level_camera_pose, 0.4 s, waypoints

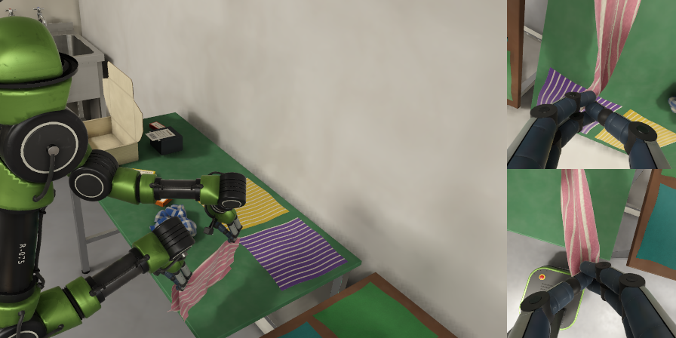R -113 880 856, 29 93 21, 84 -14 -53, 0, tips 0 -7 144, 12 -4 145, -12 0 146. L 8 879 1055, 29 93 21, -84 14 53, 0, tips 0 1 143, 12 -3 147, -12 2 145. Base. Camera 1071, 4 52 85, 100 -9 0
R472720464529593521584486447000t500500500i500500500m500500500 L502720514529593521416514553000t500500500i500500500m500500500 B500500500

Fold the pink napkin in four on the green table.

R468720465520597515573495431000t500525485i500483489m500479487 L508720507520597515428505569000t500478485i500522488m500520488
